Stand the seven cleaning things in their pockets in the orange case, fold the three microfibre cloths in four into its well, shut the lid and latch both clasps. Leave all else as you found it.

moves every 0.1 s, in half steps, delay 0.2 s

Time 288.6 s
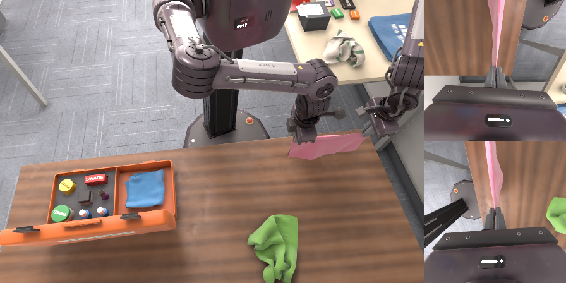C559 R562696368507599510508509401003e486606358 L617696373499600508492492599003e633597434

hold
hold
hold
hold
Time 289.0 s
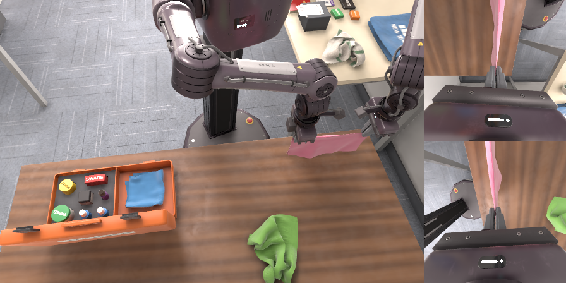C559 R562696368507599510508509401003e486606358 L617696373499600508492492599003e633597434

hold
hold
hold
hold
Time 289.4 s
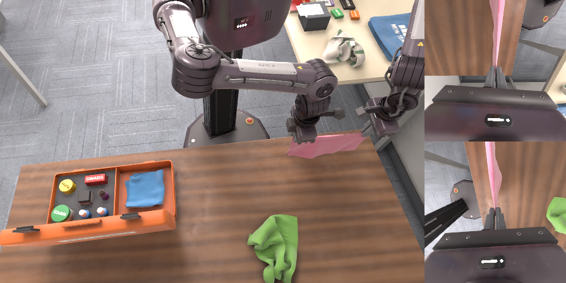C559 R562696368507599510508509401003e486606358 L617696373499600508492492599003e633597434

hold
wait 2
R486498485494500500500 L486500487496500499500
R473500470489498499500 L474500472492500500500
R464502460487498499500 L465500462487498499500
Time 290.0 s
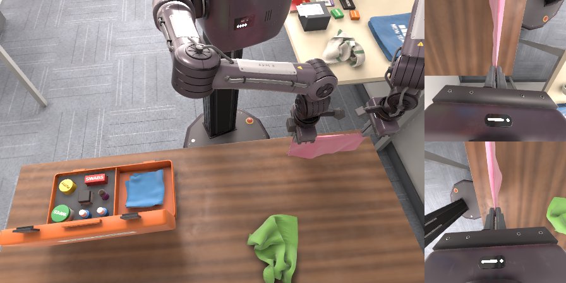C559 R561696368507599509508508401003e485605358 L617696373499600508492492599003e633597434

R461502455485500498500 L461500455485498498500
R460500451483500498500e468486496 L458500453483498498500
R460500451483498498500e470486498 L459500455483498498500
R460500453483498498500e466494497 L461500457482500497500
